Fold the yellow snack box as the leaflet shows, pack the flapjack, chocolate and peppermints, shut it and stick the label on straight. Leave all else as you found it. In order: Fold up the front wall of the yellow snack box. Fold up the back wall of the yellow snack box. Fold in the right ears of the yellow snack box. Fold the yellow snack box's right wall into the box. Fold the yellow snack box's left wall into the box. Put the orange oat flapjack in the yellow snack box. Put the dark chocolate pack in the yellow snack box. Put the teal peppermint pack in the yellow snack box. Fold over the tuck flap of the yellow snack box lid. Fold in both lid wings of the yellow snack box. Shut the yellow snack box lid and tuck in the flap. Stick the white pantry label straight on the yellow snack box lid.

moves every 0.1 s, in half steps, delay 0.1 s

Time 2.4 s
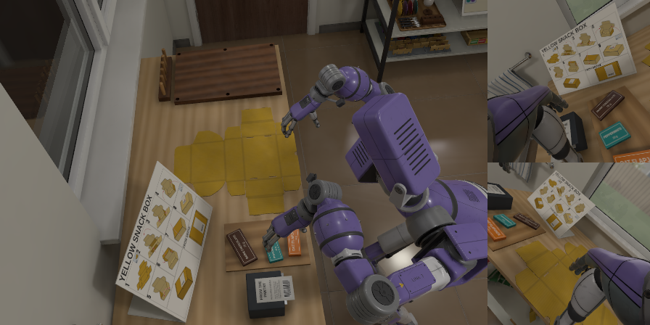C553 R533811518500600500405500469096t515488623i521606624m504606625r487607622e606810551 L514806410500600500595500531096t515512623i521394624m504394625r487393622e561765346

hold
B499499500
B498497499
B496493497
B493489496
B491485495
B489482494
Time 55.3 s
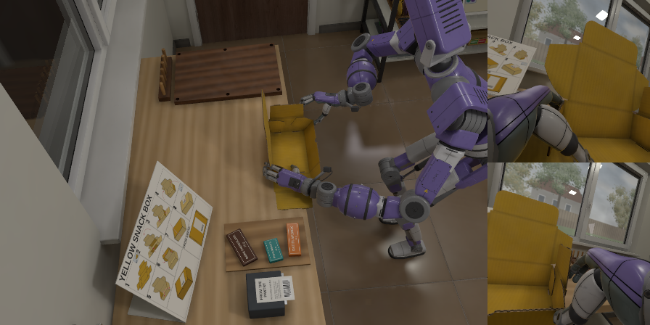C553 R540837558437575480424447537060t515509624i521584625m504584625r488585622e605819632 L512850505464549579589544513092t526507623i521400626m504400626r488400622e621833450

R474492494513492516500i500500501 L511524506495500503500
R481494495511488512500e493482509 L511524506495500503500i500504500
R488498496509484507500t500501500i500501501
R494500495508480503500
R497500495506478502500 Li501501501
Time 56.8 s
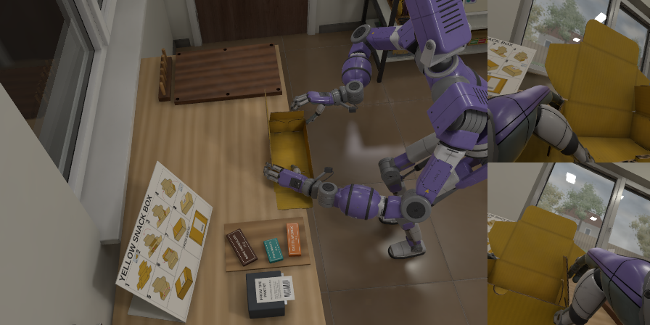C553 R535835555434571474425434509061t515509624i521585625m504584625r488585622e605811638 L512850505463548579588546513089t526505624i521402625m504400626r488400622e622833450

R492502491509478489500 Li500500501
R492502491510478487500i501499501
R492504488511476486500
R492504488513474487500t501503500
R492504488513480487500
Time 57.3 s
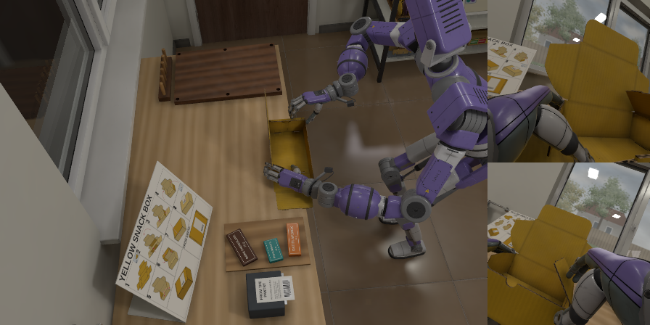C553 R534835553448580469419443487061t514508624i521585625m504584625r488585622e603804642 L512850505463548579588546513091t526505624i521399625m504400626r488400622e622833450

R492506488515486484500e473468496
R493506487519490482500t502504500 Li501503501
R493508487522494482500 Li501504500
R493508487523494480500
R493508489522494479500
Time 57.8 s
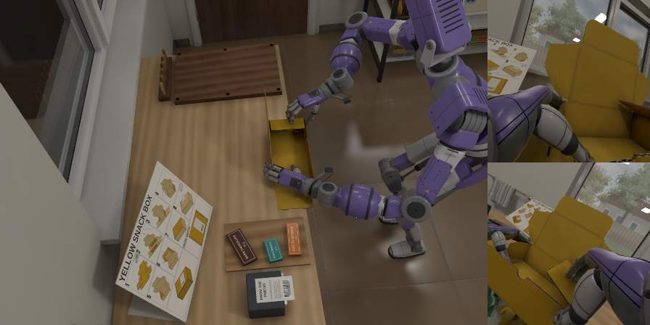C553 R533837550464591479413459472060t515509624i522584625m504584625r488585622e595797639 L512850505463548579588546513089t526505624i521402625m504400626r488400622e622833450

R492510494522496479500
R492510497523496480500
R494508501520490485500i499500500
R496508505514482488500
R498508509512476492500 Li501500501
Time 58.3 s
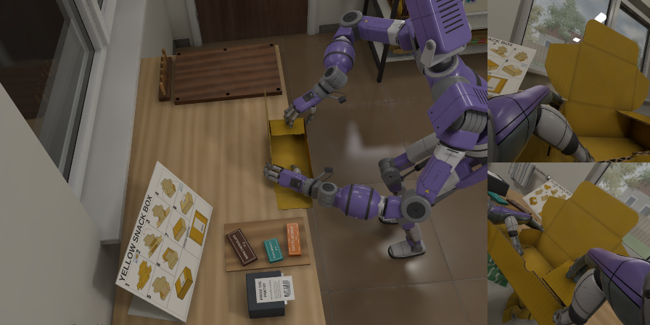C553 R532838550478597493412477458059t517510624i521584626m504584625r488585622e589791635 L512850505463548579588546513089t527505624i521402625m504400626r488400622e622833450

R500508510509474495500t498502501
R501508511505472497500
R500508513502468497500t497502500m501499501
R497508513500466497500t497501500
R496506512498464496500i500499500m500499501r500498500e506470512
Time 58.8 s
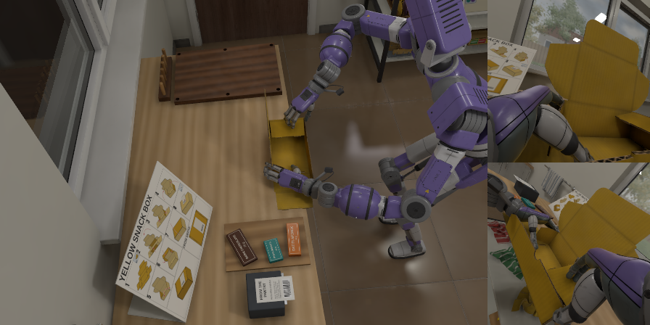C553 R533839553482598492427481435059t516510625i521584626m504586625r488585622e592786640 L512850505463548579588546513090t527505624i521399625m504400626r488400622e622833450

R491506511499462494500t499505500i500496500m500498500r500494500 Li500503501
R485504509499460492500t500510499i500494500m500497500r500495500
R484504508497464490500t500498499i500502500m500499500r500502500 Li500504500
R484504508497468490500r500505500
R491504505498478493500r500504500
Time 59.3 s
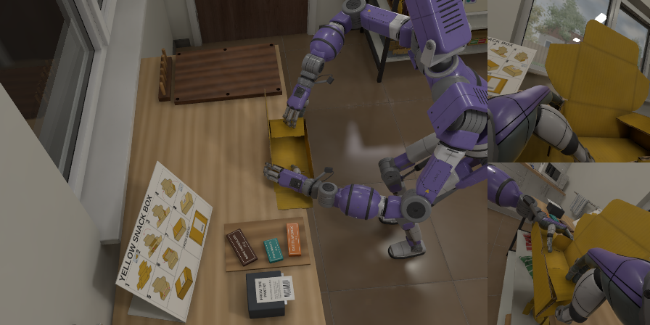C553 R530839555491599485451483414056t515512624i521583626m504584625r488584622e590780639 L512850505463548579588546513089t527505624i521402625m504400626r488400622e622833450

R496504502t500497500
R500504500501498498500
Rm500501500
hold
R497504500501496498500t500504500i500498500m500497500r500497500 Li501501501
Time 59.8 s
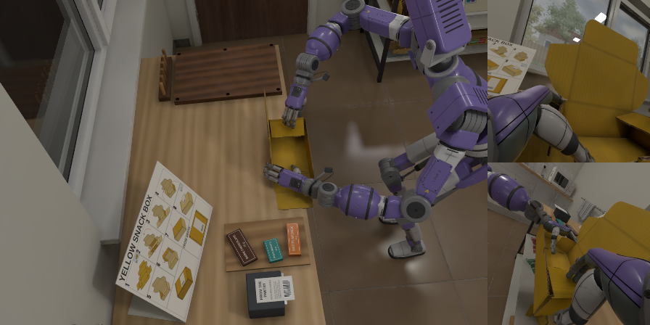C553 R530839555493599485455483412060t515509624i521584626m504584625r488585622e590781639 L512850505463548579588546513089t527505624i521402625m504400626r488400622e622833450

R491504498501484498500t500506500i500495500m500495500r500495500
R482504496501472498500r500495500 Li501501501
R479504494501468498500t500504500i500495500m500495500r500495500
R479502494498464499500t500504500i500495500m500496501r500495500
R481504492500464500500i500495500m500496501r500495500
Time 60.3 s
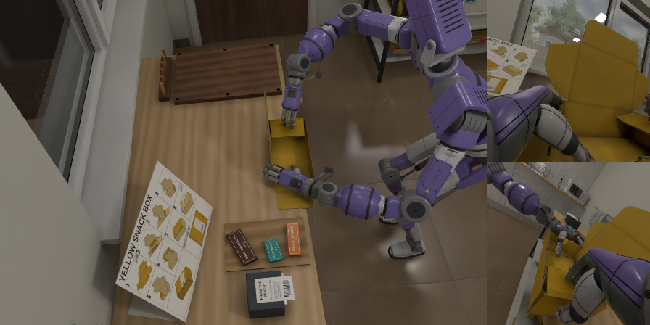C553 R526839554497599483477483404046t515516624i521577626m504577625r488577622e585785633 L512850505463548579588546513090t527505624i521400625m504400626r488400622e622833450

R482506491501464498500t500504500i500495500m500496500r500495500e469510455
R483512492504466498500t500504500i500494500m500495500r500495500e467504451
R485518496507468501500t500504500i500494500m500496500r500495500 Li500504500
R487522500508478499500t500499500i500494500m500496501r500495500
R490524503508492499500i500494500m500501501r500495500
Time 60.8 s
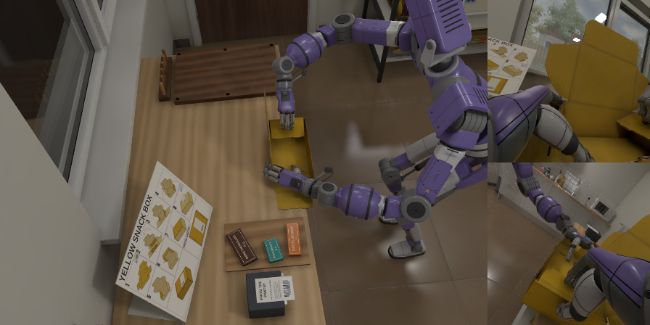C553 R523841552502599486505486401035t515520624i521569626m504571625r488569622e578787622 L512850505463548579588546513089t527505624i521402625m504400626r488400622e622833450

R492524507510500500500t500507499i500496499m499500500r500496500
R492524507510502500500m500500499
R491524508510502500500 Li501501501
R492524507510500500500t500505499i500496499m500498499r500498500
R495524506509500502500m500498500 Li501501501
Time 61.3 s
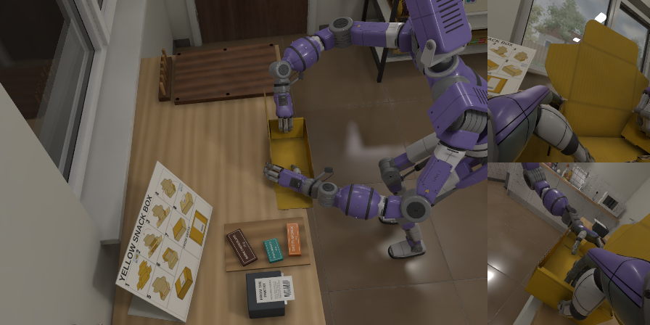C553 R521846554502600494506494400027t515526623i521566625m504570624r488565622e576787619 L512850505463548579588546513090t527505624i521401625m504400626r488400622e622833450

R497522508509502502500t500503500r500498500
R498522509507502501500t500503500i499497500m500498501r500498500
R498520509507500501500t500504500i499495500m500498500r500498499
R498516509506500499500t500506499i500493499m500497500
Rt500506498i500491498m500497499
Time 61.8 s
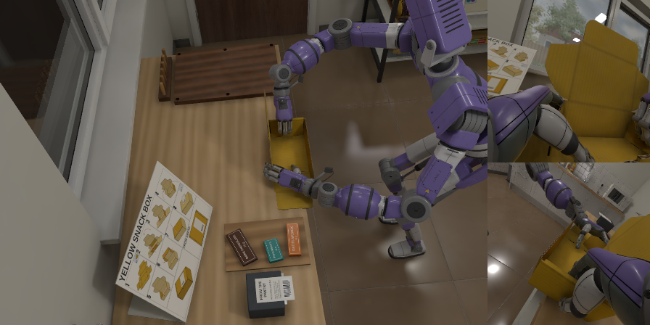C553 R521849554501600499506499400022t516530623i521566626m504568625r487565621e576788618 L512850505463548579588546513090t527505624i521400625m504400626r488400622e622833451

Rt500507498i500490497m500497499r500498500
Rt501508498m500497499 Li500504501
Rt501509498i499490498 Li500504500
Rt501510497i499489497r500497499
Rt501511497m500497499
Rt501512496i500488496m500496499
Rt501513496i500487497 Li500501501
Rt501514496 Li500500501
Rt501515495i499486496m500496499
Rt501516495m500495499
Rt501517494i499485495
Rt502518493i500484495m500495498
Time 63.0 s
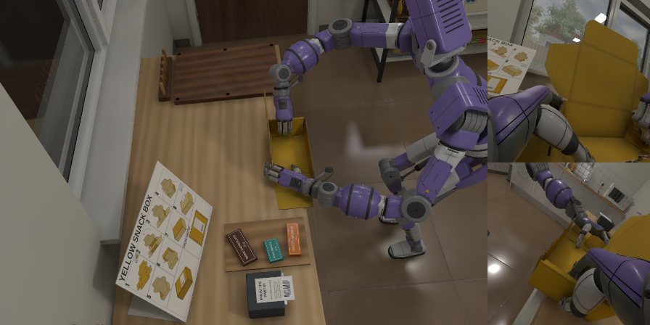C553 R521849555501600499506499400019t516531623i522565625m504566624r487565621e576788618 L513850505463548579588546513090t527505624i521401625m504400626r488400622e622834451

Rt502520493 Li500503500
hold
Rt502521492i499483494m500494498r501496499
R499508507t502523491i499482494
R499506507
R499502507t502524490i499481493m501493498
R499500507t503525490i498480493
R498500506t503526489 L506522505i501500501
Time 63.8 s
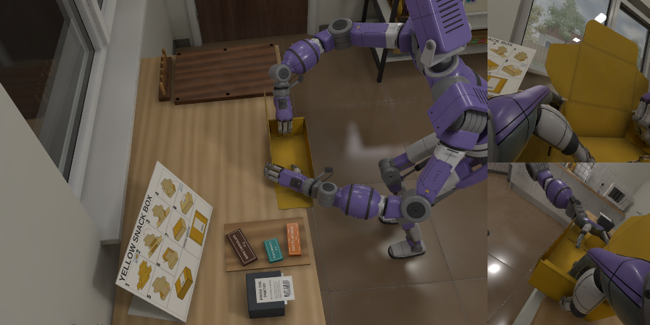C553 R521849555501600500506500400018t516532623i522565625m504565625r488564621e576788618 L513850506463548579588546513089t527505624i521402625m504400626r488400622e622833451

Rt503528488i499477492m500490497r500496499
Rt503528487r500496499
hold
Rt503527487i499483493m500494498r500498500 Li500503500
hold
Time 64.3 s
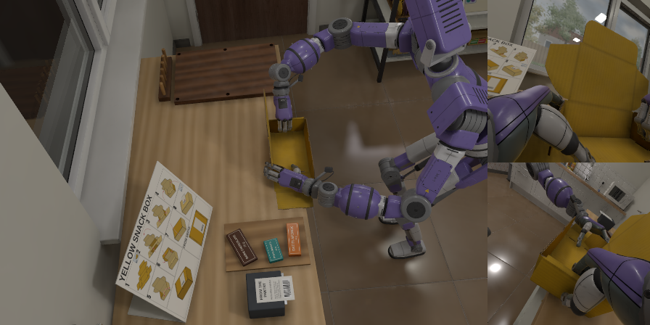C553 R521850556501600500505500400004t516538621i522557624m504558623r488560620e576788618 L513850506463548579588546513091t527506623i521399625m504400626r488400622e622833450

Li500503500
R500500497t503528487i497481492m500494498r500498500
R500504500
R500508500
R502512501t499530485i491482491r500498500
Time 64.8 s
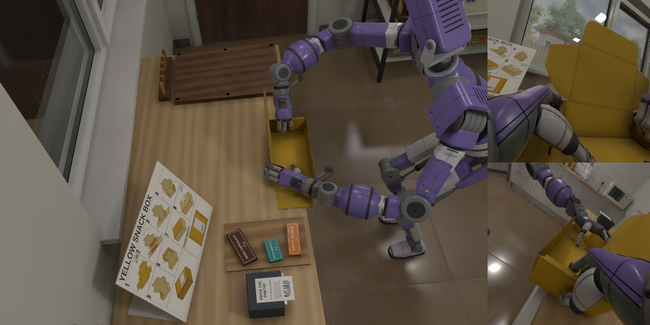C553 R521850556501600500505500400003t520537623i529555624m504556623r488557620e576788618 L513850506463548579588546513090t527506623i521402625m504400626r488400622e622833450

R502514501
R500514500 Li501501501
Rt502528486i501481492m501494497r500497499 Li501501501
Li501501501
hold
hold
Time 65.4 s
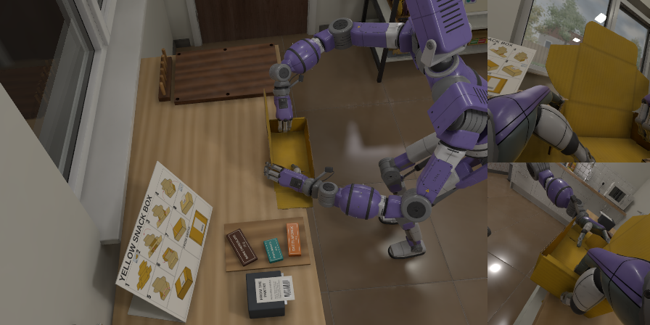C553 R521850556501600500506500400003t516538622i517556624m505557623r487557621e576788618 L513850506462548579588546513091t527505624i521399625m504400626r488400622e622834451

R497502500t501527487r501497499 Li501504501
hold
Li501504500
hold
R498502499500500500500
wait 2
R497502500
Li500500501
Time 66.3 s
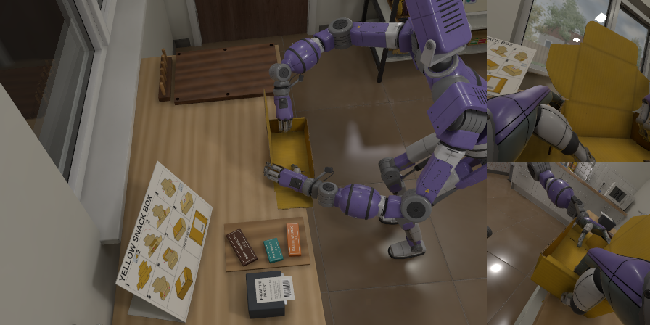C553 R522850556502600500506500400004t515538622i517556625m505557623r488557621e576788618 L513850506463548579588546513091t528506623i521400625m504400626r488400622e622833450

R498502499
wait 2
Rt500521491i503483493m500494498r500497499
Rt500509497i501494498m500498499r500499500 Li500503500
Rt500499500i499500500m500501500r500501500
R500502500i498501500 Li500503500
Rt500499500i499502500m500502500r500502500
